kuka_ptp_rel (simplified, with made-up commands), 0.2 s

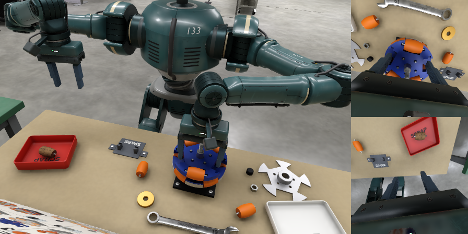R joints 104 68 -78 128 -70 106 -127, 326 -263 1020, 0 0 -100, 17 -99 0, 58. L joints 94 44 -91 114 -87 91 -109, 408 153 913, 0 0 -100, 2 -100 0, 90. Torso joints 327. Base. Camera 837 174 1369, -78 -17 -61, -25 97 5

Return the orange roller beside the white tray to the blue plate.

R: PTP_REL {A1 0.00, A2 -0.11, A3 -0.01, A4 -0.01, A5 -0.01, A6 0.00, A7 0.10}
L: PTP_REL {A1 2.71, A2 2.58, A3 0.49, A4 -1.20, A5 2.57, A6 1.69, A7 1.30}
L: GRIP(58.3)
